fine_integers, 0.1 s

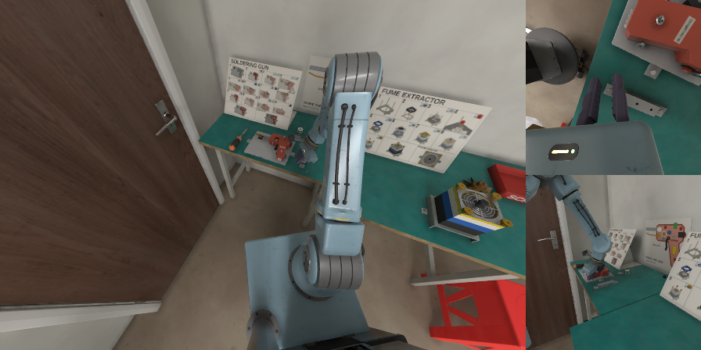R 524 -68 60, 3 45 -89, 100 6 6, 18. Head -9 55. Camera 11 174 688, 57 -8 -82, -15 -99 0
52442,-6762,5951,-19065,-20532,-5085,1792,-1488,9600

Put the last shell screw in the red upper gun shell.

50315,-8856,5320,-20376,-22815,-1626,1792,-1496,9600
